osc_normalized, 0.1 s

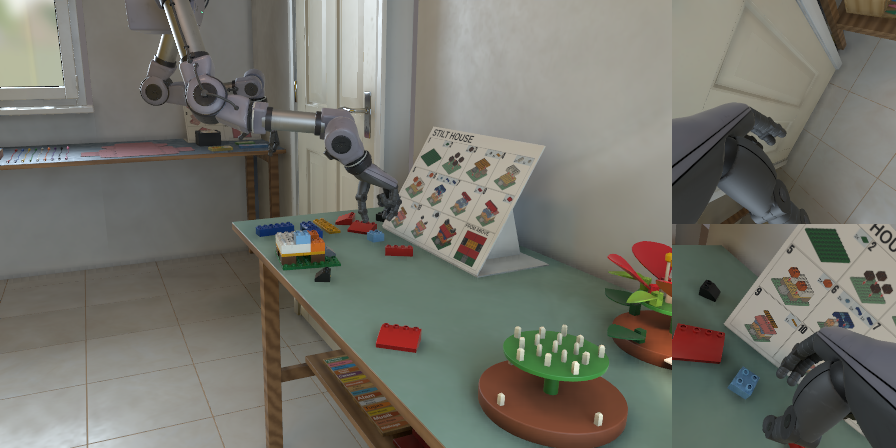R 512 -392 74, 0 0 -100, 93 36 0, 44, tips 15 17 124, 23 77 126, 5 77 125, -11 40 66, -27 37 59. L 219 359 152, -46 26 -85, -88 -3 48, 96, tips 15 12 123, 26 -105 124, 5 -106 125, -16 -106 122, -39 -101 104. Base. Camera 254 -1757 428, 11 96 -26, 99 -12 0

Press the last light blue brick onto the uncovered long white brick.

[0.000, 0.000, 0.000, 0.000, 0.000, 0.000, 0.07, 0.000, 0.000, 0.000, 0.000, 0.000, 0.000, 0.000, 0.000, 0.000, 0.000, 0.000, 0.000, 0.000, 0.000, 0.000, 0.000, 0.000, 0.000, 0.000, 0.000, 0.000, -1.00, 0.000, 0.000, 0.000, 0.000, 0.000, 0.000, 0.000, 0.000, 0.000, 0.000, 0.000, 0.000, 0.000, 0.000, 0.000, 0.000, 0.000, 0.000]
